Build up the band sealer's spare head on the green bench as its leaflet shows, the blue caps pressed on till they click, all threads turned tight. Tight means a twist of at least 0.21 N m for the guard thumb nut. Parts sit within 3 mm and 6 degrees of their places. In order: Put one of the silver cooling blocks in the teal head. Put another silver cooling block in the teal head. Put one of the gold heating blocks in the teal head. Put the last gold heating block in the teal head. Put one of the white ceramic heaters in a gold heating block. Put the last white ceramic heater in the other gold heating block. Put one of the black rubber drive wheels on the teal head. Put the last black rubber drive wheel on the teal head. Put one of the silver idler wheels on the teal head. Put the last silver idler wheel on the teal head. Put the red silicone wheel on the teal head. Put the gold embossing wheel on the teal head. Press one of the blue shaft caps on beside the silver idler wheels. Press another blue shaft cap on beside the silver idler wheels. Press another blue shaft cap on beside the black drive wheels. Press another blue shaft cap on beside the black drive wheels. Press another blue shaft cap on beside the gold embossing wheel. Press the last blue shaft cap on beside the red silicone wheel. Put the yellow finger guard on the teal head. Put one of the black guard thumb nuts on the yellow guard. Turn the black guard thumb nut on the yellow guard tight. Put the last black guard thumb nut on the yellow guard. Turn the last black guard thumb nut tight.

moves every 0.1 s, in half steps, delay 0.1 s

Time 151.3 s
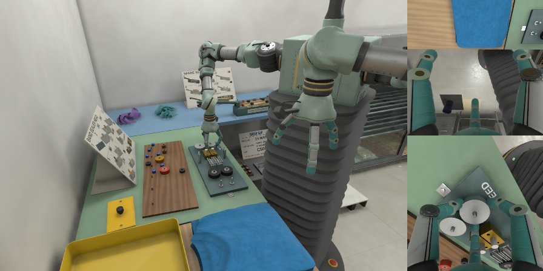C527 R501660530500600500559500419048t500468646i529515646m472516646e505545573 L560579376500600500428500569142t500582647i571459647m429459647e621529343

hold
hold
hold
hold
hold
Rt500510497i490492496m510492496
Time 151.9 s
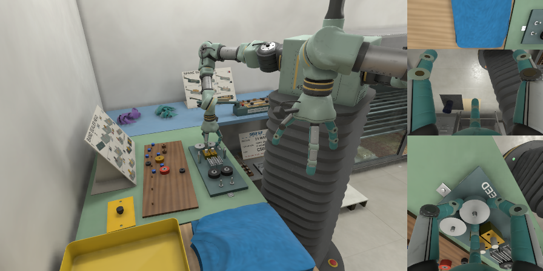C527 R501659530500600500559500419048t500468646i529515646m472516646e505545573 L560579376500600500428500569142t500582647i571459647m429459647e621529343

R504494500t500504499i496497499m504497499
R504482500t500499500i501500500m499500500
R500468498t500498500i502501500m498501500
R489454489t500497500i502502500m497502500
R475448475500498500500t500497500i503502500m497502500
R449452449500494500500t500494500i505503500m494503500
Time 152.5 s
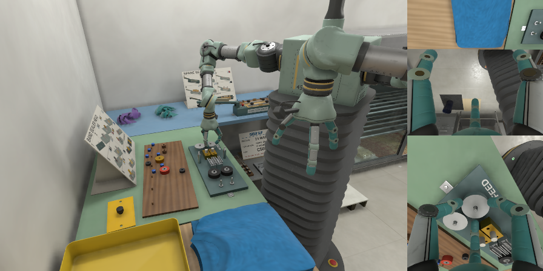C527 R500655529500600500559500419054t500465647i531517646m470517646e507543575 L560579376500600500428500569142t500582647i571459647m429459647e621529343

R420462424500488500500i504503500m495503500
R396472402500484500500t500496500
R382478389500480500500
R375482383500480500500
R373484381500478500500
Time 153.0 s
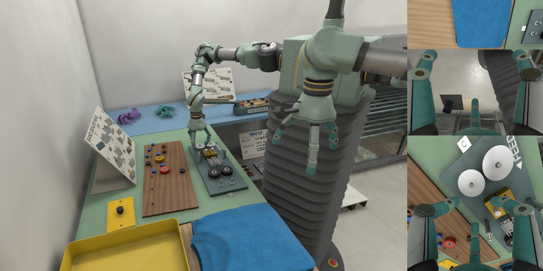C527 R482649513500600500566500425065t500459647i535520646m465520646e500546568 L559579376500600500428500569142t500582647i571459647m429459647e621529343

R373488379500478502500e423536386
R375490379500478502500e427530376
R379496385498478502500e433526370
R388504394498480502500
R409520415500480502500
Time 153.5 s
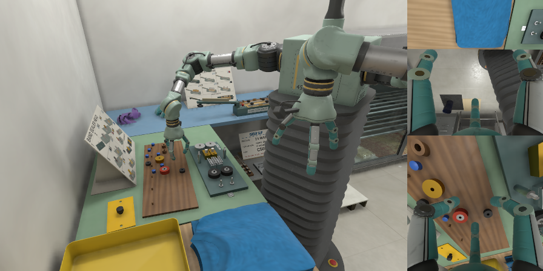C527 R457648490500600500576500435065t500459647i535520646m465520646e486553547 L560579376500600500428500569142t500582647i571459647m429459647e622529343

R432534436500482502500
R460538462500486502500
R481534481
R496524494
R502516498
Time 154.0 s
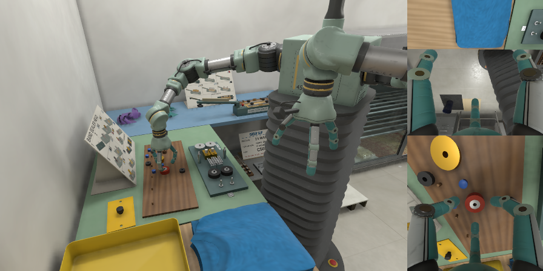C527 R445654479500600500582500443065t500459647i535520646m465520646e480558530 L559579376500600500428500569142t500582647i571459647m429459647e622529343

R504510500
R502506500
hold
R502500500
hold
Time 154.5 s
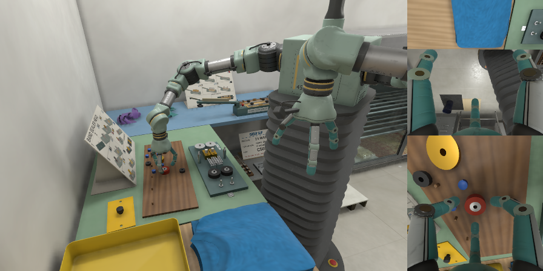C527 R445657479500600500583500444065t500459647i535520646m465520646e480560528 L560579376500600500428500569142t500582647i571459647m429459647e622529343

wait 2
R504508500500498500500t500505500i496498500m504498500
R504520500
R504526500t500505500i496498500
R504524500t500505500i496498500m504498500
R502514500t500505500i496498500m504498500
